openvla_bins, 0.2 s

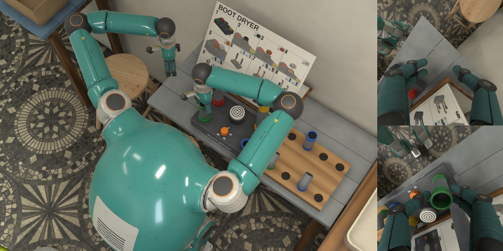R 57 -73 1759, 5 41 91, -37 -84 40, 36, tips 0 -27 144, 12 26 146, -12 27 146. L -67 -234 1853, 6 45 89, -2 -89 45, 50, tips 0 34 145, 12 -33 146, -12 -33 147. Base. Camera 1701, -6 -44 -89

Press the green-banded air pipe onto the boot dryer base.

128 128 128 128 128 128 101 128 125 128 128 131 128 128 130 128 128 128 128 128 128 128 101 128 128 128 128 128 128 128 128 128 128 128 128
